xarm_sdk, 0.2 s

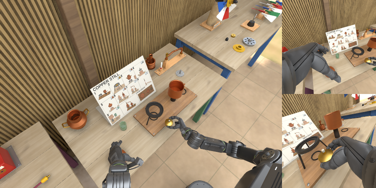R 561 -133 89, 77 38 -51, 44 -90 -1, 44, tips 13 9 105, 20 66 106, 4 66 106, -9 36 47, -18 35 43. L 523 222 382, 0 -53 -85, -100 0 0, 81, tips 13 10 103, 18 -89 104, 3 -89 105, -11 -90 102, -24 -88 86. Base. Camera 322 331 1099, 42 -39 -82, -68 -73 0
right.set_servo_cartesian([561.4, -132.8, 89.3, -179.1, -59.2, 25.3])
right.set_gripper_position(467)
right.move_thumb(13.1, 8.9, 104.8)
right.move_index(19.9, 65.9, 105.7)
right.move_middle(4.4, 65.6, 105.5)
right.move_ring(-8.9, 36.3, 46.9)
right.move_little(-18.4, 35.2, 43.1)
left.set_servo_cartesian([522.8, 221.7, 381.7, 179.9, -31.8, -90.1])
left.set_gripper_position(850)
left.move_thumb(12.6, 10.3, 103.3)
left.move_index(17.7, -89.0, 104.3)
left.move_middle(3.3, -89.5, 105.3)
left.move_ring(-10.6, -90.1, 102.1)
left.move_little(-23.6, -87.9, 85.7)
base.move(0.0, 0.0, 0.0)

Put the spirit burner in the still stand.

right.set_servo_cartesian([594.1, -127.5, 71.7, -179.2, -59.1, 13.9])
right.set_gripper_position(312)
right.move_thumb(14.5, 25.0, 103.3)
right.move_index(19.4, 58.0, 104.9)
right.move_middle(4.3, 57.8, 103.9)
right.move_ring(-9.1, 36.5, 46.8)
right.move_little(-18.1, 35.2, 43.1)
left.set_servo_cartesian([522.9, 222.0, 381.6, 179.9, -31.9, -90.1])
base.move(0.1, -0.2, 0.0)
